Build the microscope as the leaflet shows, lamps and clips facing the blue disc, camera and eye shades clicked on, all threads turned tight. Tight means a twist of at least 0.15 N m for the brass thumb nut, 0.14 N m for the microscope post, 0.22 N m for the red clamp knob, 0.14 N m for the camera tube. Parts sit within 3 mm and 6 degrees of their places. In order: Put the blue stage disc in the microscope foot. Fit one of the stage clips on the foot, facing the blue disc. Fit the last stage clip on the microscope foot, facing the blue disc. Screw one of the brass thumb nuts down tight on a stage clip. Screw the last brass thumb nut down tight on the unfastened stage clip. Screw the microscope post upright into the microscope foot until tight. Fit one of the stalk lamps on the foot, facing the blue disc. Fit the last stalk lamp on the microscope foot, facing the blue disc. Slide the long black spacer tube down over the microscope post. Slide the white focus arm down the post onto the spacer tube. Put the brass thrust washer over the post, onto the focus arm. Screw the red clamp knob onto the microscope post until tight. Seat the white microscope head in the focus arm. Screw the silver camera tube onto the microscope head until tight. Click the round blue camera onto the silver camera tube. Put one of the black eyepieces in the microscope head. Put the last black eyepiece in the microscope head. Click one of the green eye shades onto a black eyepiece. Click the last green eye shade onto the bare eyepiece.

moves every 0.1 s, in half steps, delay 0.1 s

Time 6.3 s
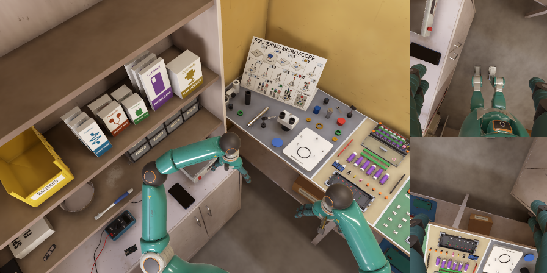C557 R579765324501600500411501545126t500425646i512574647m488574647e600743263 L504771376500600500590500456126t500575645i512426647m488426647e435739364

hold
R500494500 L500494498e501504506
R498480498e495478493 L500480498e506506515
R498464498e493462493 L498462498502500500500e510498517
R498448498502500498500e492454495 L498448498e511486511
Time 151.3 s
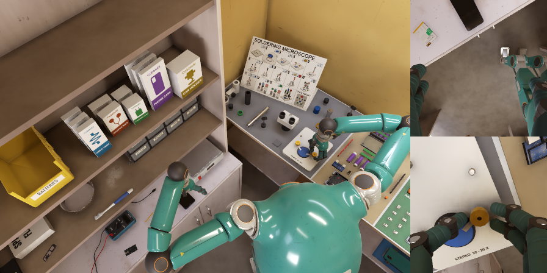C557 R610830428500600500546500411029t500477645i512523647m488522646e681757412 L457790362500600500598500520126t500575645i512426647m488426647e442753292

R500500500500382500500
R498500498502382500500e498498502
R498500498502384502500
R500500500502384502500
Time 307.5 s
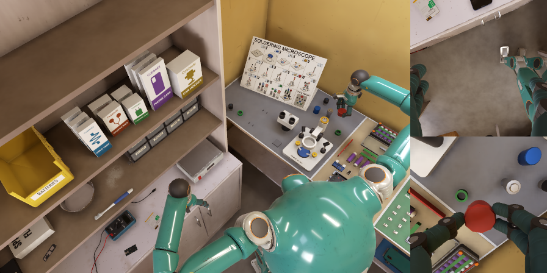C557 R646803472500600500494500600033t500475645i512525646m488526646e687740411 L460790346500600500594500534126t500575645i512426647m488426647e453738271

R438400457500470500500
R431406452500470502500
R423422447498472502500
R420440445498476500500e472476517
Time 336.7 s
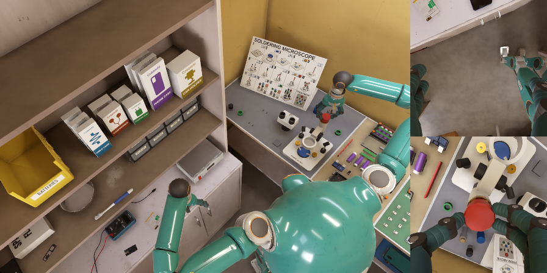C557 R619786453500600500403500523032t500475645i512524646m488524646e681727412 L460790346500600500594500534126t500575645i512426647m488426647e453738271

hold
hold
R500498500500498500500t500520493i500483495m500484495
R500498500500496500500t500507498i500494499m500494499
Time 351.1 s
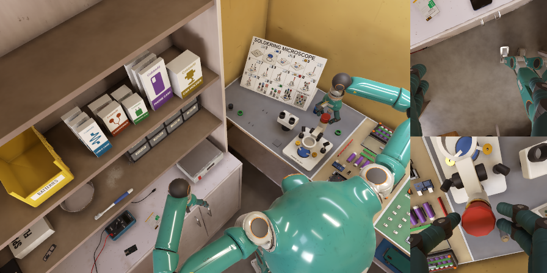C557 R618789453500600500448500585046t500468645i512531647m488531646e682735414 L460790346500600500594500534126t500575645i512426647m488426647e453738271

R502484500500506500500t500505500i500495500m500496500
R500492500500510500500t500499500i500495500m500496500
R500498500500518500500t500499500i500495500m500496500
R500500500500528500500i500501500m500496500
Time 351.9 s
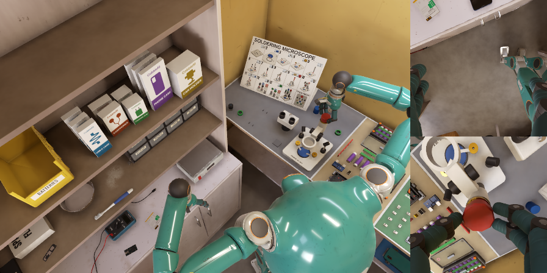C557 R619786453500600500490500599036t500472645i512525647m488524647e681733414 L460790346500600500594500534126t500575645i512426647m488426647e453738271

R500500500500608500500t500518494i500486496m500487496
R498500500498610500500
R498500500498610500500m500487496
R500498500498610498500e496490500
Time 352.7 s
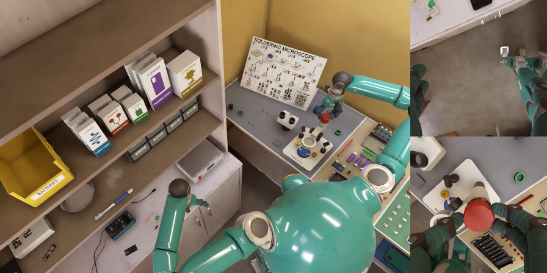C557 R618786453500600500600500506033t500473645i512524646m488523646e681731413 L460790346500600500594500534126t500575645i512426647m488426647e453738271

R500498502498610500500t500519493i500485495m500486495e498490498
R500498502500610500500t500520493i500484495m500485495
R500498502500594500500t500522492i500482494m500483494
R500498502498566500500t500525490i500480493m500481493
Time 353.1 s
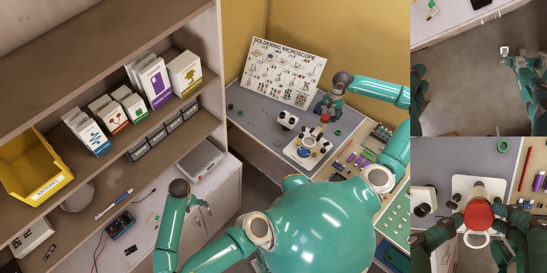C557 R618787453500600500573500431033t500474645i512524646m488524646e681730413 L460790346500600500594500534126t500575645i512426647m488426647e453738271

R500498502498548500500
R500498502500540500500
R500498502500538500500m500480493
R502498502500538500500
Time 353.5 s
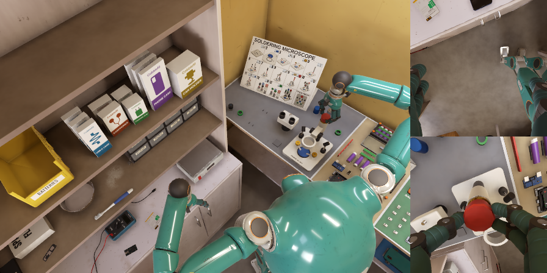C557 R618787453500600500540500408032t500474645i512524646m488524646e681730413 L460790346500600500594500534126t500575645i512426647m488426647e453738271

R500498502500534500500
R500498502500524500500
R500498502500516500500
R500498502500514500500
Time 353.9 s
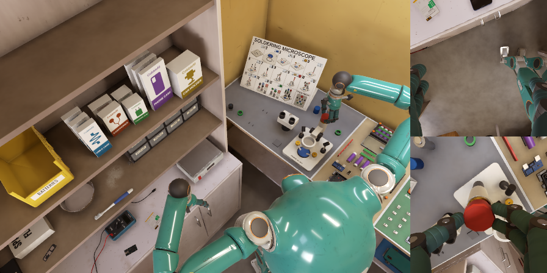C557 R618787453500600500517500402032t500474645i512524646m488524646e681730413 L460790346500600500594500534126t500575645i512426647m488426647e453738271

R502498502500514500500
R502498502500514500500
R500498502500514500500
R500498502500512500500
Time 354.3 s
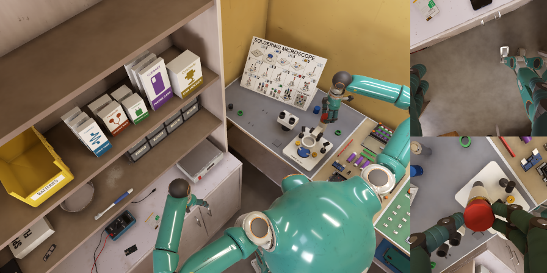C557 R618787453500600500508500400032t500474645i512524646m488524646e681730413 L460790346500600500594500534126t500575645i512426647m488426647e453738271

R502498502500512500500
R502498502500514500500
R500498502500514500500
R500498502500514500500
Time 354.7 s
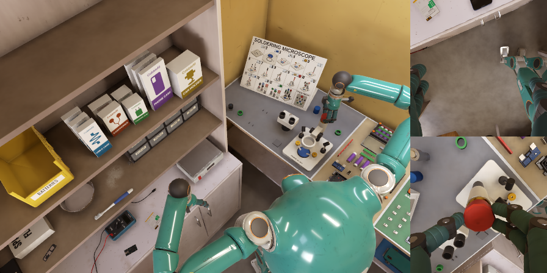C557 R618787453500600500499500400032t500474645i512524646m488524646e681730413 L460790346500600500594500534126t500575645i512426647m488426647e453738271

R502498500500514500500e500492496
R502498500500514500500
R500498502500514500500
R500498502500514500500
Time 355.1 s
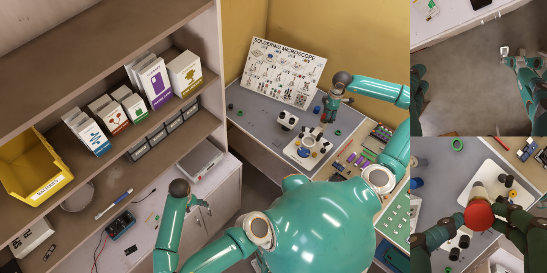C557 R618787453500600500489500401032t500474645i512524646m488524646e681729413 L460790346500600500594500534126t500575645i512426647m488426647e453738271

R502498500500516500500
R502498500500516500500
R500498502500514500500
R500498502500514500500
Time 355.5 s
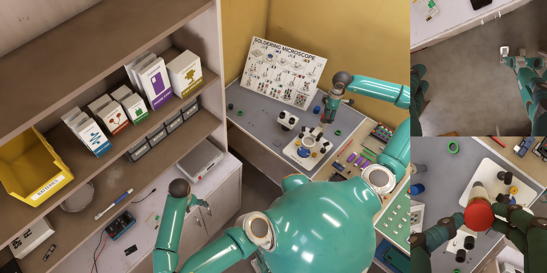C557 R619787453500600500479500402032t500474645i512524646m488524646e681729413 L460790346500600500594500534126t500575645i512426647m488426647e453738271

R502498500500514500500
R500500500500496500500
hold
hold
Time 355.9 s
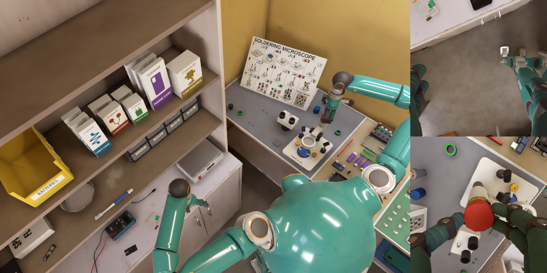C557 R618787453500600500476500403032t500474645i512524646m488524646e681729413 L460790346500600500594500534126t500575645i512426647m488426647e453738271

hold
hold
R500500500500492500500
R500500500500484500500
R500500500500474500500t500521492i500481493m500482493
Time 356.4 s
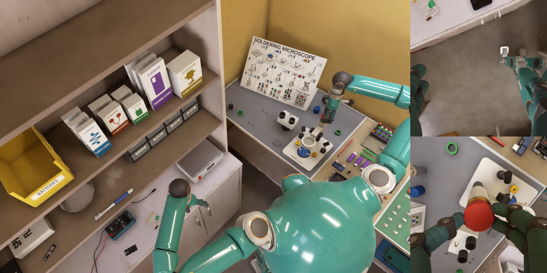C557 R618787453500600500479500402032t500474645i512524646m488524646e681729413 L460790346500600500594500534126t500575645i512426647m488426647e453738271

R500500500500462500500t500522492i500480493m500481493
R502500500500434500500t500524491i500479493m500480493
R502500500502406502500
R502500502502394502500
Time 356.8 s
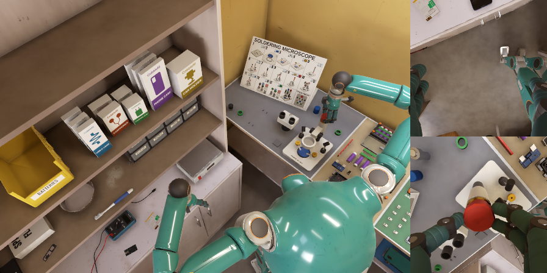C557 R618787453500600500510500401032t500474645i512524646m488523646e681730413 L460790346500600500594500534126t500575645i512426647m488426647e453738271

R502500502500392500500e500500500
R502500502502392500500
R502500502502392500500
R502500502502390500500
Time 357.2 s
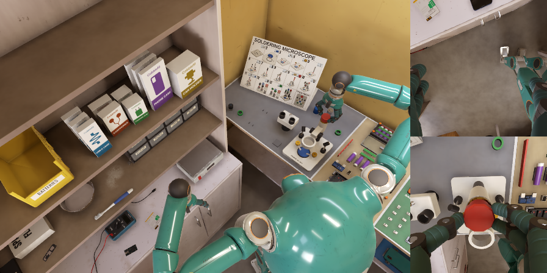C557 R618787453500600500578500437032t500474645i512524646m488523646e681731413 L460790346500600500594500534126t500575645i512426647m488426647e453738271

R502500502502392500500
R502500504502392502500e500500500
R502500504500392502500
R502500504502394500500
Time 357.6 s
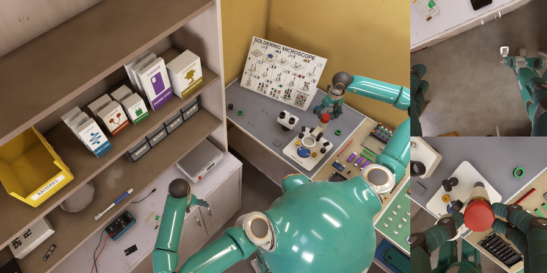C557 R619787453500600500599500513032t500474645i512523646m488523646e681732414 L460790346500600500594500534126t500575645i512426647m488426647e453738271

R500500504502392500500
R500500504502394502500
R500502504500392502500e500500500
R500500504502392500500
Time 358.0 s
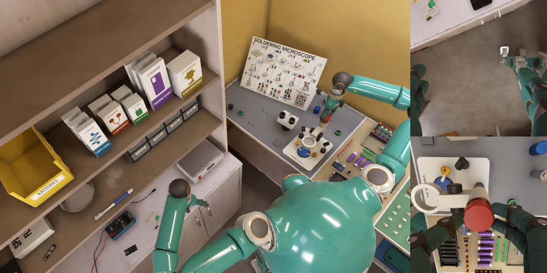C557 R619786453500600500560500580032t500474645i512523646m488523646e682733414 L460790346500600500594500534126t500575645i512426647m488426647e453738271

R500500504502392500500
R500502504500392502500
R498502504500392502500
R498502502502394502500
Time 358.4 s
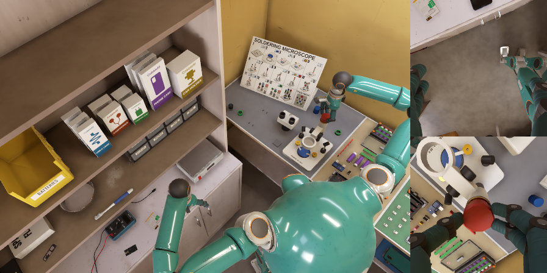C557 R619786453500600500483500599032t500473645i512523646m488523646e682734414 L460790346500600500594500534126t500575645i512426647m488426647e453738271

R498502502502400500500e500500500
R498502502502436500500
hold
hold
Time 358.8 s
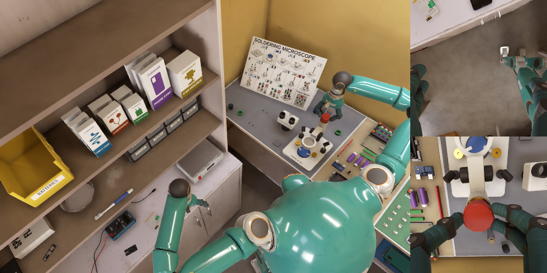C557 R618786453500600500426500567032t500473645i512523646m488523646e682734414 L460790346500600500594500534126t500575645i512426647m488426647e453738271

hold
R498502502500500500500t500513496i500490497m500490497
Rt500501500i500499500m500499500
Rt500499500i500501500m500502500
Rt500498500i500503500m500503500
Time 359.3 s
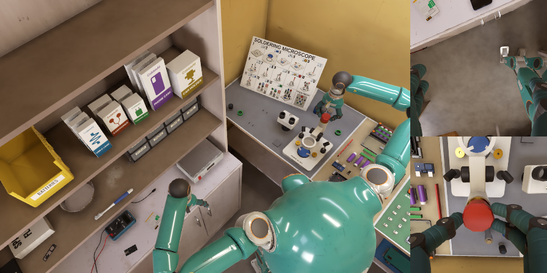C557 R618786453500600500425500566034t500472645i512523647m488523646e681735414 L460790346500600500594500534126t500575645i512426647m488426647e453738271

Rt500497500i500504500m500504500
Rt500496500i500507500m500506500
R500500500t500496500i500505500
Rt500498500
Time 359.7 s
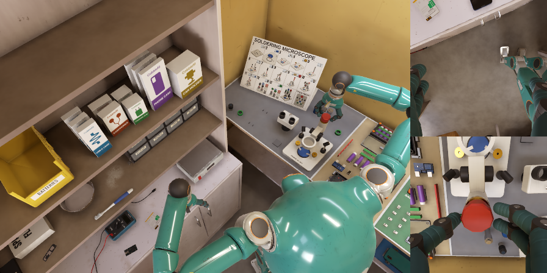C557 R618787453500600500425500566042t500468645i512528647m488527646e681735414 L460790346500600500594500534126t500575645i512426647m488426647e453738271

Rt500501500m500502500
hold
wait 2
R500502500500510500500
R500508500498530500500
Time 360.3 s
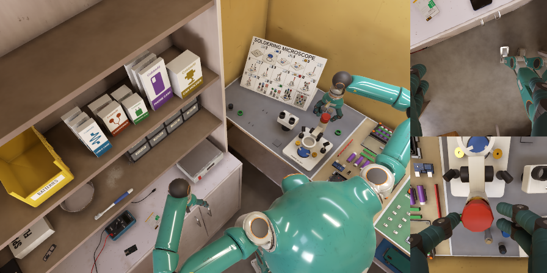C557 R618787453500600500425500566046t500468645i512531647m488531646e681735414 L460790346500600500594500534126t500575645i512426647m488426647e453738271

R500516500498546500500
R500520500498558500500
R502520500500568500500
R500522500500576500500
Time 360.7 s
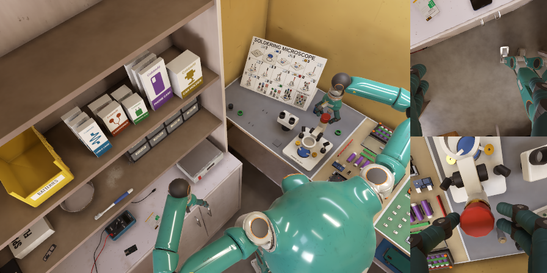C557 R618789453500600499449500586046t500468645i512531647m488531646e682735415 L460790346500600500594500534126t500575645i512426647m488426647e453738271

R500522500498578500500
R500522498498578498500e500498500
R500522500500576498500e500496500
R500520500500570500500
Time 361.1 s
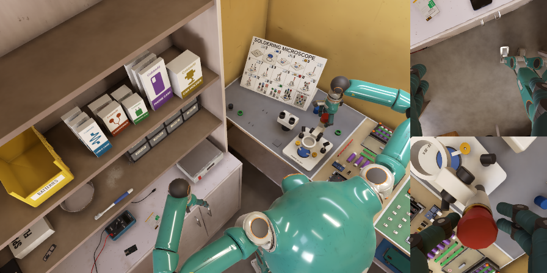C557 R618794453500600499504501600046t500468645i512531647m488531646e682736415 L460790346500600500594500534126t500575645i512426647m488426647e453738271

R498518498498564500500
R500514500500554500500
R500512500500538500500
R500506500500518500500
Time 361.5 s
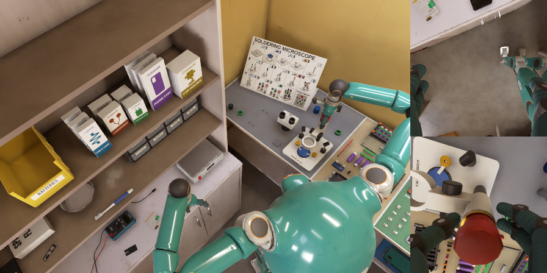C557 R618798453500600500550500587046t500468645i512531647m488531646e682737415 L460790346500600500594500534126t500575645i512426647m488426647e454738271

hold
hold
Rt500504500i500496500m500496500
Ri500495500
Rt500505500i500495500m500495500
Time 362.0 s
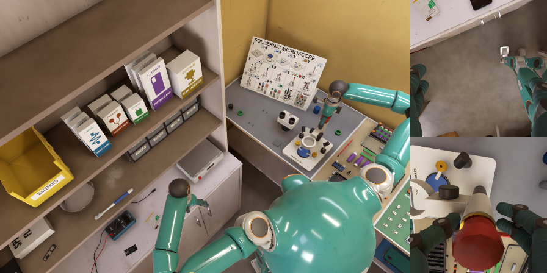C557 R618799453500600500557500582045t500469645i512530647m488530646e682737415 L460790346500600500594500534126t500575645i512426647m488426647e453738271

Rt500505500i500495500m500496500
Ri500495500m500496500
Rt500499500i500495500m500496500
Ri500499500m500496500
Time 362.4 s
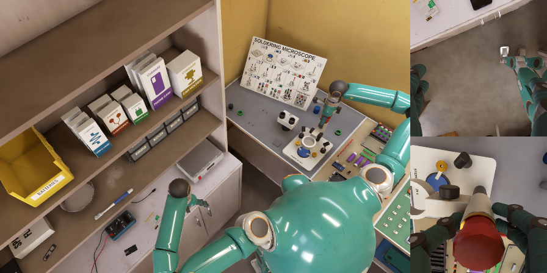C557 R618799453500600500556500583035t500473646i512524647m488525646e682737415 L460790346500600500594500534126t500575645i512426647m488426647e453738271

Rt500504499i500498499m500499500
Rt500511497i500495498m500496499
Rt500515496i500491497m500493498
Rt500514496i500490497m500492497
Rm500491497
Rt500513496
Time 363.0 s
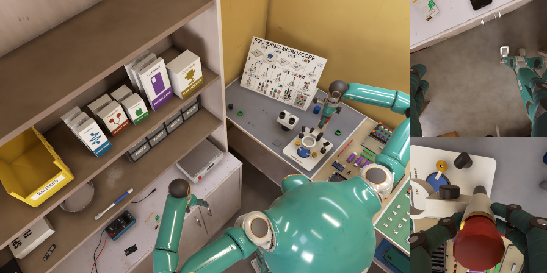C557 R618799453500600500556500583031t500474645i512523646m488523646e682737415 L460790346500600500594500534126t500575645i512426647m488426647e453738271

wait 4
R500500500500502500500
hold
R500500500500502500500
R500500500500504500500
hold
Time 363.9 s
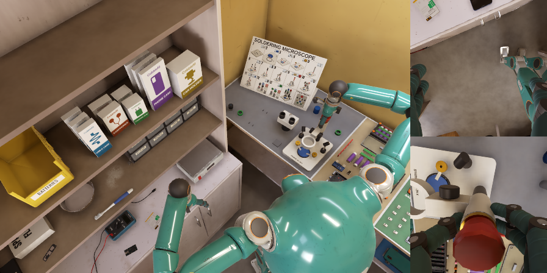C557 R618799453500600500557500582031t500475645i512523646m488523646e682737415 L460790346500600500594500534126t500575645i512426647m488426647e453738271

hold
R500500500500498500500
hold
hold
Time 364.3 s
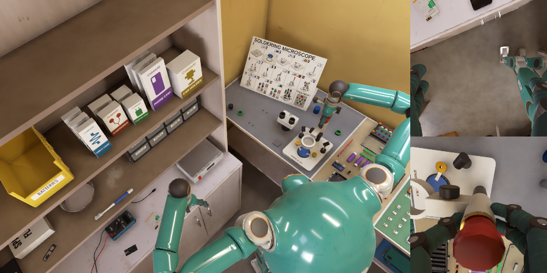C557 R618799453500600500558500581031t500475645i512523646m488523646e682737415 L460790346500600500594500534126t500575645i512426647m488426647e453738271

Rt500510497i500493498m500493498
Rt500503499i500497499m500498499
Rt500499500i500501500m500501500
Rt500498500i500502500m500502500
Rt500497500i500503500m500503500
Rt500496500i500504500m500504500
Rt500495500i500506500m500505500
Rt500497500
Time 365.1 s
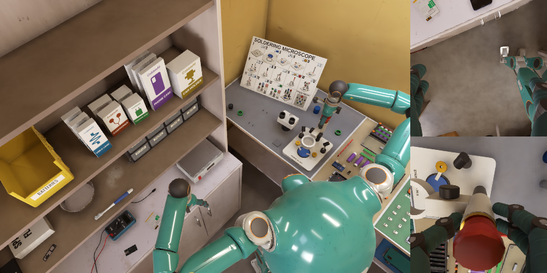C557 R618799453500600500558500582039t500471645i512526646m488527646e682737415 L460790346500600500594500534126t500575645i512426647m488426647e453738271

hold
hold
hold
R500498500m500501500
hold
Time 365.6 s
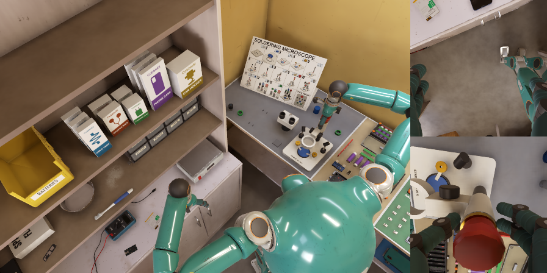C557 R618799453500600500558500582046t500468645i512531646m488530646e682737415 L460790346500600500594500534126t500575645i512426647m488426647e453738271

hold
R500500500500496500500
R500494500500480500500
R500488500500462500500
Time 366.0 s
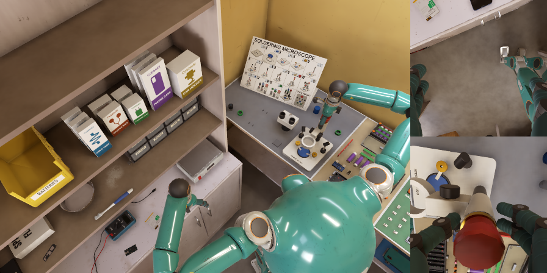C557 R618799453500600500555500583046t500468645i512531646m488531646e682737415 L460790346500600500594500534126t500575645i512426647m488426647e453738271

R502484500500446500500
R502480500500434500500
R500478500502428500500e498490498
R500478500502426500500
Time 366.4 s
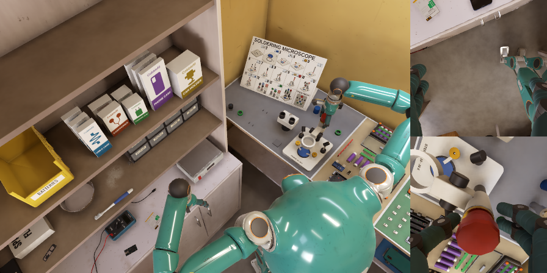C557 R618795453500600500516500599046t500468645i512531646m488531646e682737415 L460790346500600500594500534126t500575645i512426647m488426647e453738271

R500476500500426500500
R502480500500430500500
R500482500500440502500
R500486500500452500500
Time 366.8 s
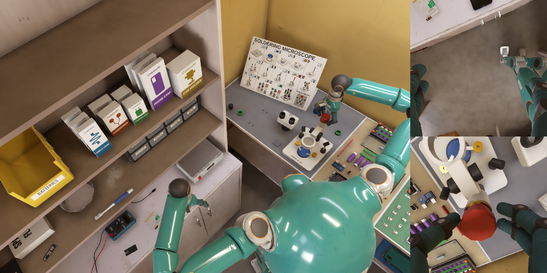C557 R619790453500600500463500593046t500468645i512531646m488531646e682735414 L460790346500600500594500534126t500575645i512426647m488426647e453738271

R500492500500472500500
hold
hold
R500490500500502500500t500504500i500496500m500496500
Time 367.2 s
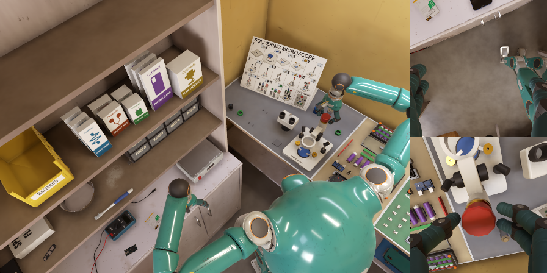C557 R619789453500600500448500585046t500468645i512531646m488531646e682735414 L460790346500600500594500534126t500575645i512426647m488426647e453738271

R500482500502504500500i500495500
R500484500502508500500t500505500m500496500
R500494498500514500500t500505500i500495500m500496500
R500500500500524500500t500499500i500495500m500496500
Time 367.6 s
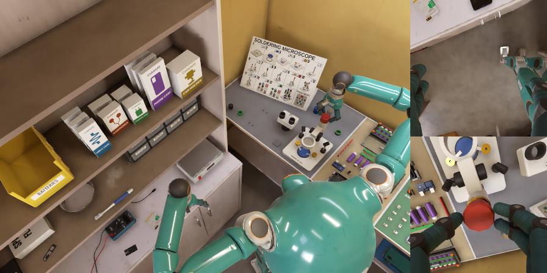C557 R619786453500600500452500587038t500472645i512526646m488527646e682735414 L460790346500600500594500534126t500575645i512426647m488426647e453738271

R500500500500538500500i500501500m500496500
R500500500498566500500i500501500m500496500e498490498
R500500500498594500500t500506499i500496499
R500500500498606500500t500516496i500487497m500490497
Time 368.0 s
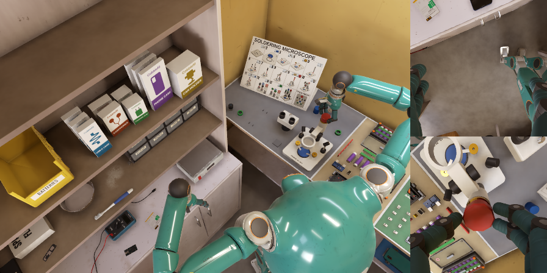C557 R618786453500600500488500599038t500470645i512526647m488525647e682734414 L460790346500600500594500534126t500575645i512426647m488426647e453738271

R500502500498608498500t500522493i500483495m500485495
R500500500498608498500t500519494i500485496
R500500500500610500500t500519494
R500500500500608500500e500490496
